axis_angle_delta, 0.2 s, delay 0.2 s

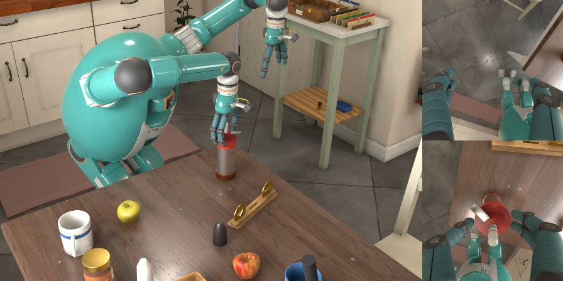R 463 -91 148, -1 -1 -100, 1 -100 1, 64, tips 0 -41 145, 12 40 146, -12 40 146. L 439 271 240, 0 0 -100, 0 -100 0, 126, tips 0 75 145, 12 -74 147, -12 -74 147. Base. Camera 1125 -1238 922, -45 73 -51, 85 53 0

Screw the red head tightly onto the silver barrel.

right position: 0.0 0.0 3.4; rotation: 0.02 0.00 1.00 37.8; gripper: 5.9; thumb: 0.0 0.6 0.0; index: 0.0 -0.5 0.0; middle: 0.0 -0.5 0.0
left position: 0.0 0.0 0.0
base: 0.0 0.0 0.0
